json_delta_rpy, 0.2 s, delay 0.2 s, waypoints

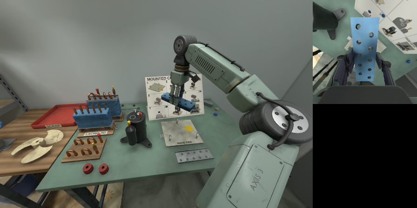R 730 58 222, 1 2 -100, 90 -43 0, 55. Base. Head 17 33. Camera 241 26 493, 81 24 -54, 29 -96 0

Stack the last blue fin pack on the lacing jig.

{"arm": {"position": {"x": -30.5, "y": 97.8, "z": 21.6}, "rotation": {"roll": 0.5, "pitch": -0.4, "yaw": 8.9}, "grip": 0.41}, "base": {"forward": 0.5, "left": 0.1, "turn_left": 0.0}, "head": {"pan": -0.1, "tilt": 0.1}}
